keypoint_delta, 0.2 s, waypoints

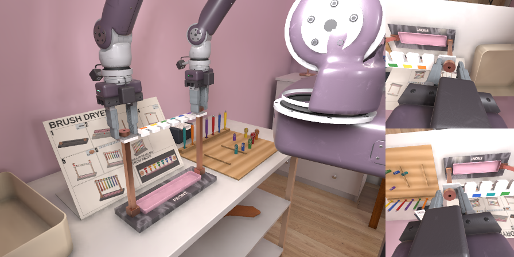R 20 215 789, 0 100 0, -58 -1 -82, 39. L -173 215 573, 0 100 0, -74 0 -67, 39. Base. Camera 486, 0 35 94, 100 1 0

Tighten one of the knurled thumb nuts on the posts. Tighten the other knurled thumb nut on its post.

R501500499500500501500500501 L500500500501500499501500499 B500500500
